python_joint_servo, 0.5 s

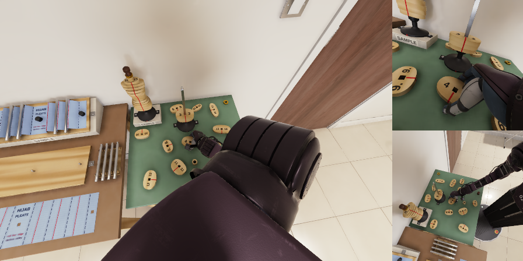R joints -27 17 4 101 -7 -36 74, 335 -289 12, 33 27 -91, 62 -78 0, 44, tips 13 1 105, 13 77 107, 5 36 62, -8 34 55, -18 33 50. Torso joints 766. Base. Head -49 61. Camera 92 -52 730, 32 -37 -87, -76 -65 0
arm.servo_j([-0.464, 0.293, 0.078, 1.765, -0.123, -0.635, 1.287])
arm.gripper.move(0.044)
arm.move_thumb(0.013, 0.001, 0.105)
arm.move_index(0.013, 0.077, 0.107)
arm.move_middle(0.005, 0.036, 0.062)
arm.move_ring(-0.008, 0.034, 0.055)
arm.move_little(-0.018, 0.033, 0.050)
torso.move(0.766)
base.move(0.000, 0.000, 0.000)
head.move(-0.858, 1.058)

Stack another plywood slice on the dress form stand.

arm.servo_j([-0.462, 0.292, 0.078, 1.762, -0.124, -0.635, 1.287])
arm.gripper.move(0.021)
arm.move_thumb(0.013, 0.018, 0.105)
arm.move_index(0.013, 0.065, 0.108)
arm.move_middle(0.005, 0.036, 0.057)
arm.move_ring(-0.008, 0.034, 0.051)
arm.move_little(-0.017, 0.033, 0.047)
head.move(-0.857, 1.058)
